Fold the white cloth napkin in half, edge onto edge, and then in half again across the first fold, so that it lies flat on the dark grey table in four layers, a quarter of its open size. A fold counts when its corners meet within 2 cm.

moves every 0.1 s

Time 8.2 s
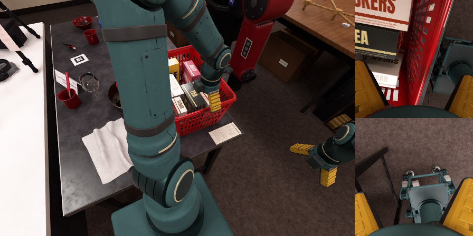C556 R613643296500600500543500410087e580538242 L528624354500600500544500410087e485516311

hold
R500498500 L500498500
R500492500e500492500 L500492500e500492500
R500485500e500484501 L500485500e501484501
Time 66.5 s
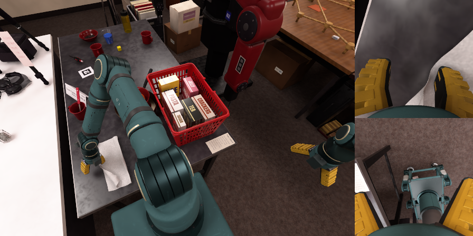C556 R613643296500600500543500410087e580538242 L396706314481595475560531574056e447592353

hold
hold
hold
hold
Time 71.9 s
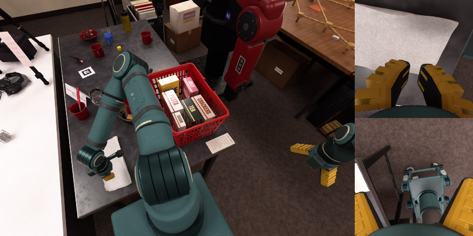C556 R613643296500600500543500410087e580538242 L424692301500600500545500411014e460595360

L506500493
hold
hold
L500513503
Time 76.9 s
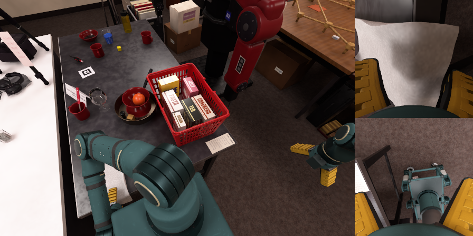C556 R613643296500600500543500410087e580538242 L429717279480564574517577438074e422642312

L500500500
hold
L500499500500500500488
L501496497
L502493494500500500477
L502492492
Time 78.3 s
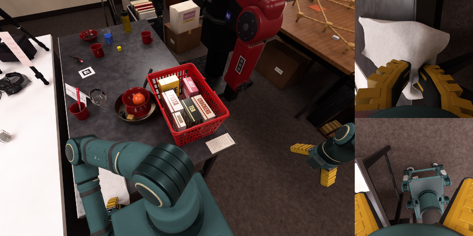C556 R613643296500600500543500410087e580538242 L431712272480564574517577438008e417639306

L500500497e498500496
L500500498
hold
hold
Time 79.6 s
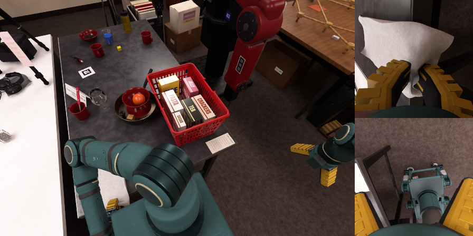C556 R613643296500600500543500410087e580538242 L431712271480564574517577438019e417639305

L504497485e493499483
L506495478499500500500e490497477
L504485484497500499500e491490488
L502472494495499498500e492480505
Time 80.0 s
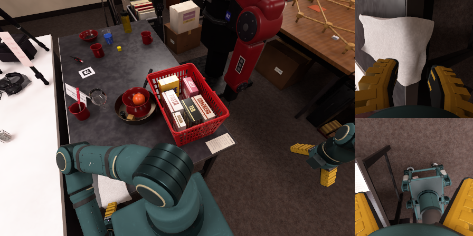C556 R613643296500600500543500410087e580538242 L433707264480567572518574436041e414638299

L499462504490499497500e494467523
L496461513486498495500e501460542
L492470527483498494500e512453559
L488480540482498494494
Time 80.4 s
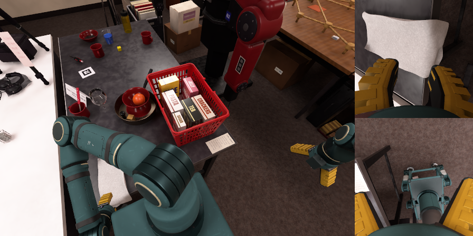C556 R613643296500600500543500410087e580538242 L430692272484582555525558422041e414621315

L486487546483498495500
L486490547482498495484
L487493545482498494500
L486493547482498494476
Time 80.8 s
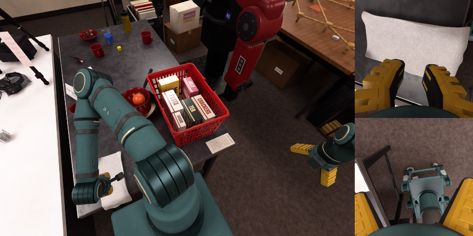C556 R613643296500600500543500410087e580538242 L424688291491594532531533411023e433597343

L484496547482498494500
L483500547482498494495
L484505541482498495500
L484508534483498496500
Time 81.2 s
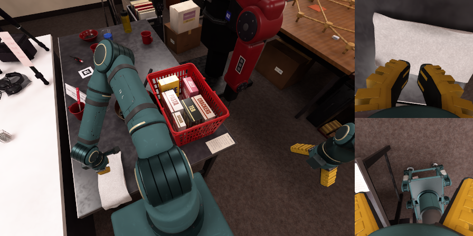C556 R613643296500600500543500410087e580538242 L417689310499600507536507407013e452581354

L490506521489499498500
L496502508
hold
hold
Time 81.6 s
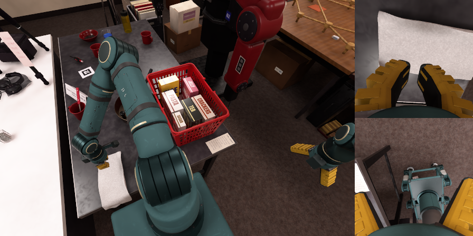C556 R613643296500600500543500410087e580538242 L415690314500600500537500407013e455580356

L500517503
L499533505
L499537504
L500532503
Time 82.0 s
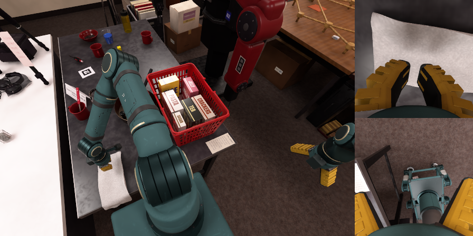C556 R613643296500600500543500410087e580538242 L415702315500600500537500407013e454589356

L501525501
L500520500
L499516500
L499512501
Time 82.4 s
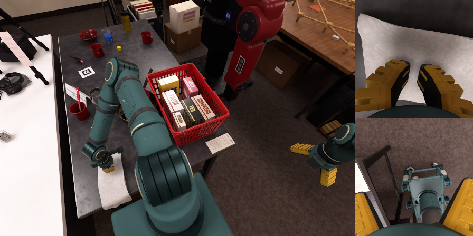C556 R613643296500600500543500410087e580538242 L415711315500600500537500407013e453598357

L497506504
L493502509
L489502513500498500500
L488502516500497500500
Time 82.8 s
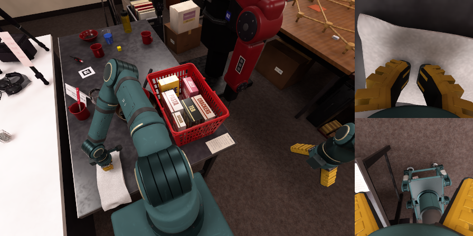C556 R613643296500600500543500410087e580538242 L412711319500600500538500408012e452598356

L488502516500496500500
L487502516500496500500e498501499
L487502516500496500500e500503500
L488502515500497500500
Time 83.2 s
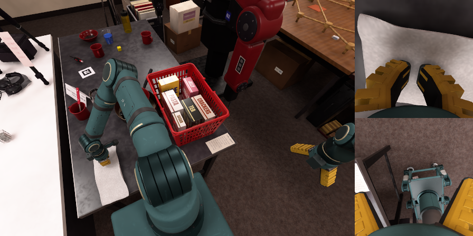C556 R613643296500600500543500410087e580538242 L406711325500600499544499410012e451598356

L493502511501498500500
L497500504
L500489502500498500500
L500477500500496500500
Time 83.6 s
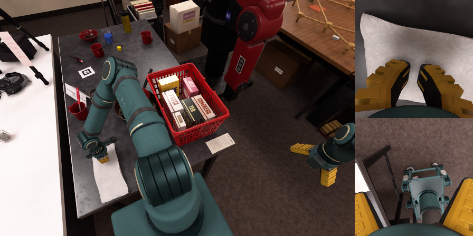C556 R613643296500600500543500410087e580538242 L405708327500600500546500411013e452596356

L500465496500496500500
L499460492500496500500
L497461484500496500500
L496465476500496499500
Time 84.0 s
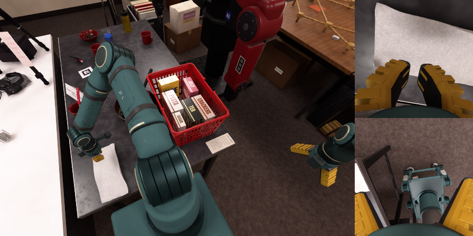C556 R613643296500600500543500410087e580538242 L404692322500600500551500414013e452583355

L496468472500496499500
L496472473500496500500
L497483483500497500500
hold
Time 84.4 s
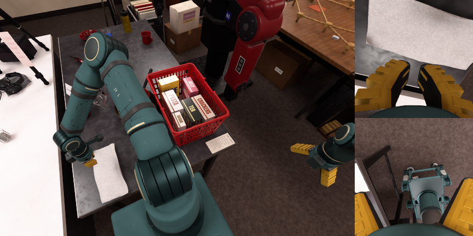C556 R613643296500600500543500410087e580538242 L403682313500600501556501417013e449574351

L500500500
hold
L501501498
L508507489500502500500
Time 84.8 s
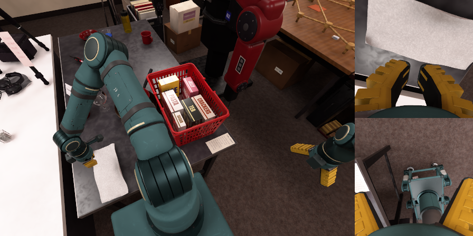C556 R613643296500600500543500410087e580538242 L404683313500600500555500417013e449574351

L517515479500503500500
L525520470500503500500
L529523466500503500500e492529502
L531526463500503500500
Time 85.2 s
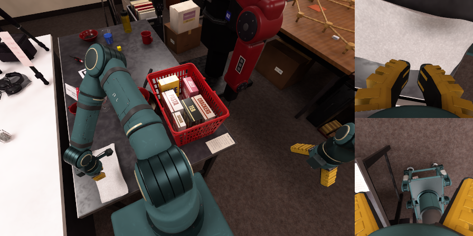C556 R613643296500600500543500410087e580538242 L415692300500600500551500414013e446582351

L529527466500503500500
L523529473500503500500
L516531481500503500500
L508528490500503500500
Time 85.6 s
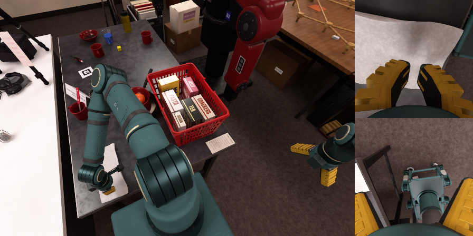C556 R613643296500600500543500410087e580538242 L424704289500600500548500412013e443599351

L502524497500503500500
L500518500
L500513500
L502507496
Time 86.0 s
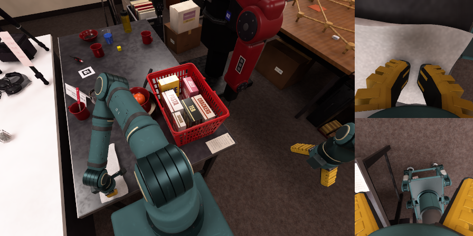C556 R613643296500600500543500410087e580538242 L424711289500600500546500411013e442608350

L503502492
L504502488
L505502487
L505501487
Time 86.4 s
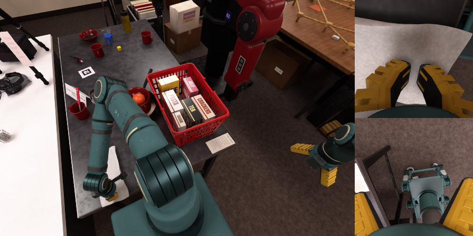C556 R613643296500600500543500410087e580538242 L425711284500600501546501411012e441610349

L505501487
L503502492
hold
hold
hold
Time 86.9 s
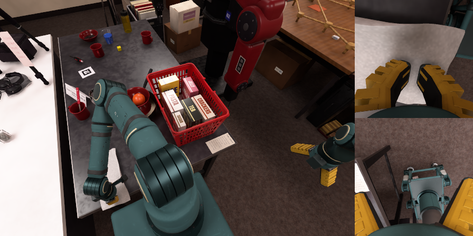C556 R613643296500600500543500410087e580538242 L426711281500600500546501411012e440612348

L501495498503501501500
L502488496508502503505
L503482493513503505500
L504482490516503506516
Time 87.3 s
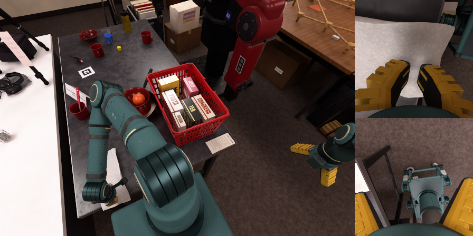C556 R613643296500600500543500410087e580538242 L427707280496599511543512410013e436612345

L507485484517503507500
L511490478518503507524
L512496476518503507500
L512502477518503506509
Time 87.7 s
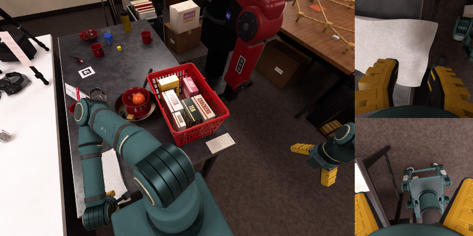C556 R613643296500600500543500410087e580538242 L431702272487593535536538415041e424622330

L508513484518503506500
L504522493518503507500
L500525501518504507500
L497522507517504507500
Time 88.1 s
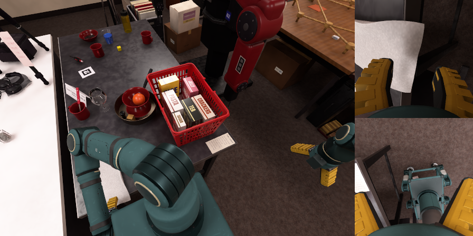C556 R613643296500600500543500410087e580538242 L433710268480578559527562427052e418637312

L495515511515503506500
L494509514513502505503
L494504515508501503500
L495501512
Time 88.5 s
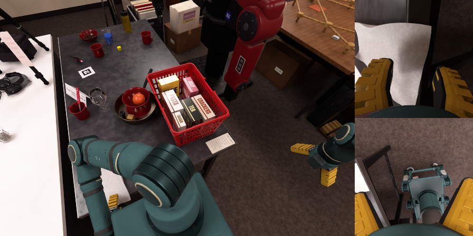C556 R613643296500600500543500410087e580538242 L431715273477564573519576439052e419641307

L495500511
L496500510
L497500506
hold
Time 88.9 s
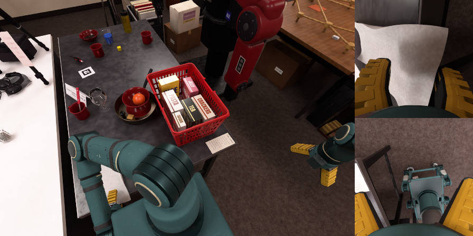C556 R613643296500600500543500410087e580538242 L429715277477564573519577439056e419639310

hold
hold
L501497497500500500486
L502494494500500500474
L502493492
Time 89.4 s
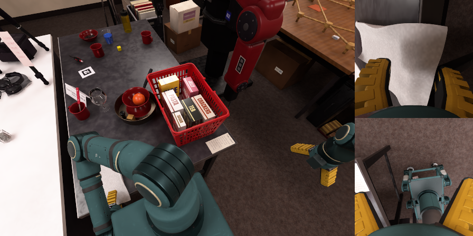C556 R613643296500600500543500410087e580538242 L429713276477564573519577439053e418639309

L502494493500500500467
L502496495
L501499496500500500488
L501500496
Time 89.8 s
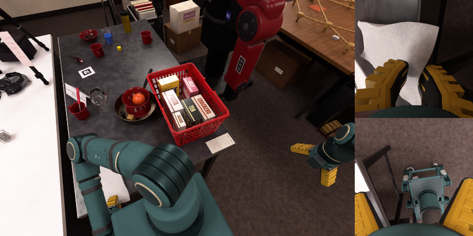C556 R613643296500600500543500410087e580538242 L430712273477564573519577439012e418639308

L501499497500500500488e498499495
L501499497e497498495
L501500497e498499495
hold
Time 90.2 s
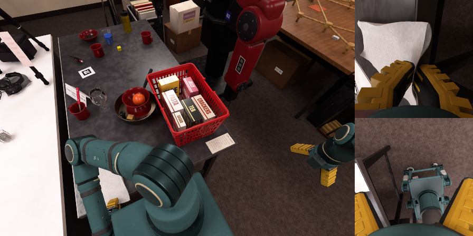C556 R613643296500600500543500410087e580538242 L431712272477564573519577439001e417639306

L500500500
hold
hold
hold
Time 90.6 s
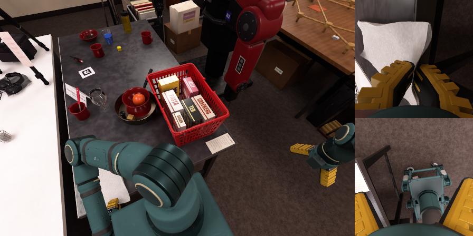C556 R613643296500600500543500410087e580538242 L431712272477564573519576439001e417639306

hold
hold
hold
hold
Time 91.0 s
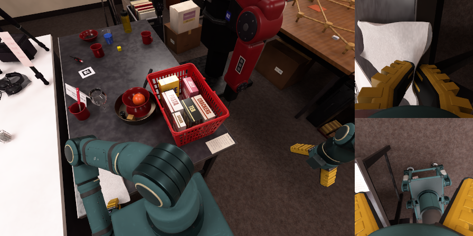C556 R613643296500600500543500410087e580538242 L431712272477564573519577439001e417639306

hold
hold
L498491502494499497500
L497481505487498494500
L495474511484497493500
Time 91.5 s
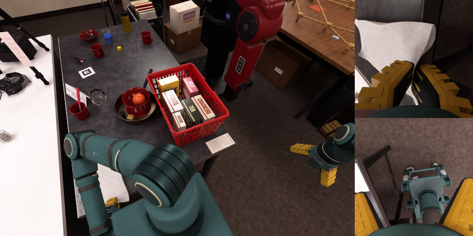C556 R613643296500600500543500410087e580538242 L430708273479572566524570432001e417634312

L493472515485497494500
L491469518485498493500
L490469521484498493500
L488472524484497493500
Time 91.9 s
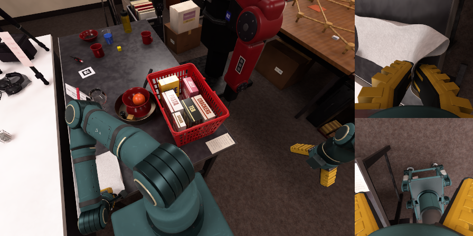C556 R613643296500600500543500410087e580538242 L427695280485587548532550420001e423614331

L487475527484497493500
L486481529485498493500
L484487531485498493500
L483493533484497493500
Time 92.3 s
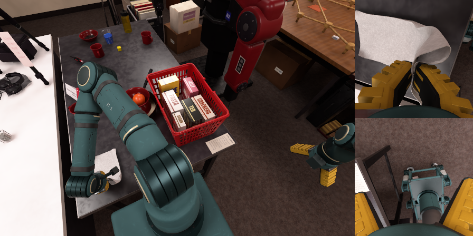C556 R613643296500600500543500410087e580538242 L420687292493596526540527412001e438592348

L483496535484497494500
L483498535484498494500
L484499531485498494500
L489499520491498496500
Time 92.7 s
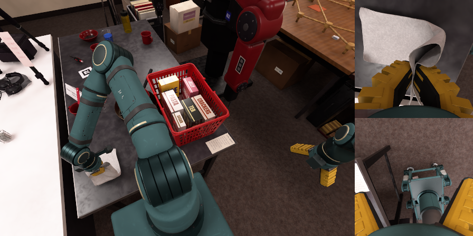C556 R613643296500600500543500410087e580538242 L413685307503600504545502411001e452581354

hold
hold
L500500500500500500500
hold
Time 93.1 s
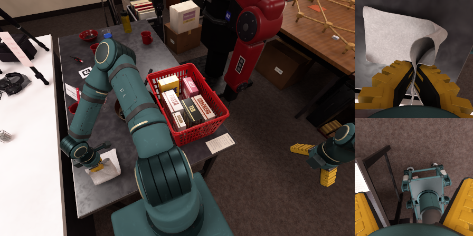C556 R613643296500600500543500410087e580538242 L412685309504600501546499411001e453581355

hold
hold
hold
hold
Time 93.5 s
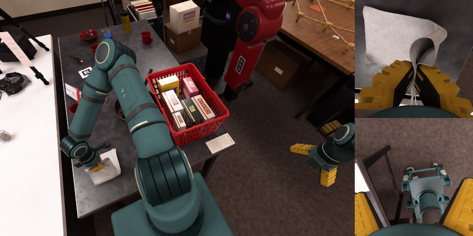C556 R613643296500600500543500410087e580538242 L412685309504600501546499411001e453581355

hold
hold
hold
hold
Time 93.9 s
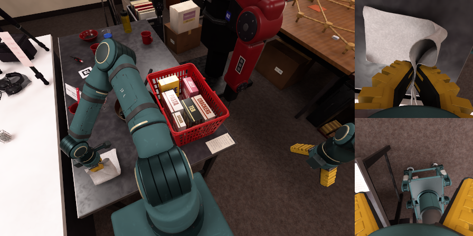C556 R613643296500600500543500410087e580538242 L412685309504600501546499411001e453581355

hold
hold
hold
hold
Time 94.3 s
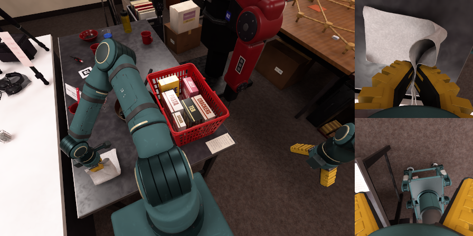C556 R613643296500600500543500410087e580538242 L412685309504600501546499411001e453581355

hold
hold
hold
hold
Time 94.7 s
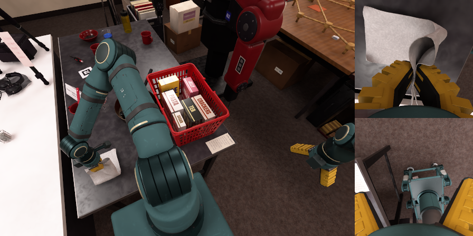C556 R613643296500600500543500410087e580538242 L412685309504600501546499411001e453581355

hold
hold
hold
hold
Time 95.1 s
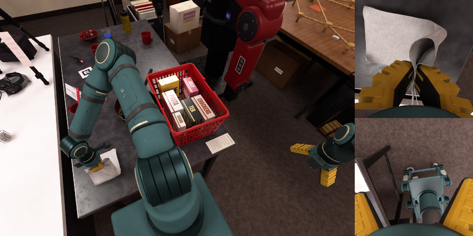C556 R613643296500600500543500410087e580538242 L412685309504600501546499411001e453581355

hold
hold
hold
hold
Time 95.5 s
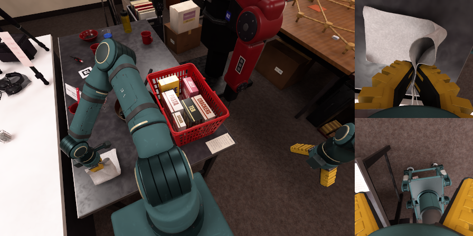C556 R613643296500600500543500410087e580538242 L412685309504600501546499411001e453581355

hold
hold
hold
hold
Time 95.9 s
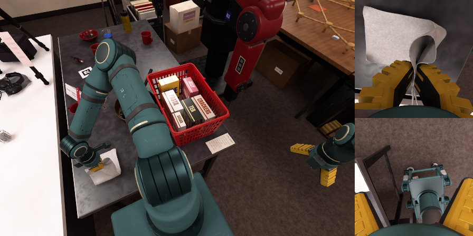C556 R613643296500600500543500410087e580538242 L412685309504600501546499411001e453581355

hold
hold
hold
hold
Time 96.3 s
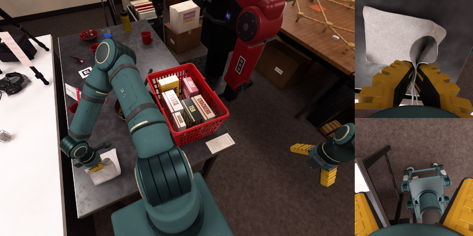C556 R613643296500600500543500410087e580538242 L412685309504600501546499411001e453581355

hold
hold
hold
hold
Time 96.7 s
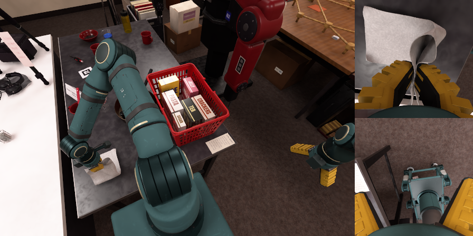C556 R613643296500600500543500410087e580538242 L412685309504600501546499411001e453581355

hold
hold
hold
hold
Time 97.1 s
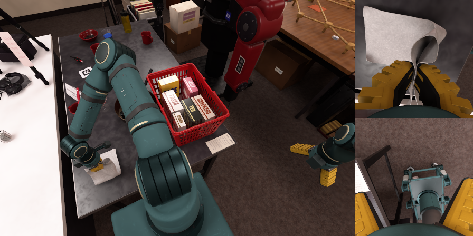C556 R613643296500600500543500410087e580538242 L412685309504600501546499411001e453581355

hold
hold
hold
hold
